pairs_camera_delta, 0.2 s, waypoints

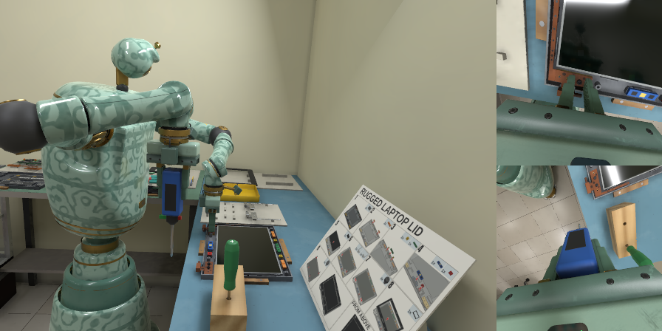R -175 64 779, -7 98 21, 100 8 -3, 42. L -126 213 1160, -7 97 22, 7 23 -97, 16. Base. Camera 488, 7 -97 -21

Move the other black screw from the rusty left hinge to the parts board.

R: position x=+0 y=-1 z=+0 grip=-10 | L: position x=+0 y=+1 z=+0 grip=-9 | base forward=+0 left=+0 turn_left=+0.0
